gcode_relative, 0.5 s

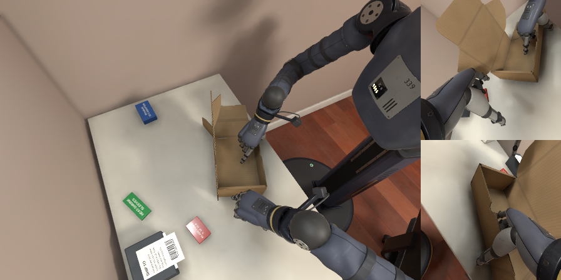R 432 -25 16, -5 -6 -100, 70 71 -8, 74, tips 15 -13 123, 15 109 122, 6 44 74, -10 40 66, -21 39 60. L 504 227 122, 10 0 -100, -65 76 -6, 70, tips 15 12 123, 15 -103 125, 6 -43 74, -10 -40 66, -21 -39 60. Base. Camera 623 380 776, -4 -52 -85, -100 9 0

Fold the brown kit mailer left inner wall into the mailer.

T1 G91 G1 X0.1 Y0.3 Z0.2 A0.0 B0.0 C0.0 S58.7
T1 M100 (thumb) 0.1 1.0 -0.3
T2 G91 G1 X59.8 Y39.2 Z15.8 A-4.8 B3.8 C-12.7 S71.6
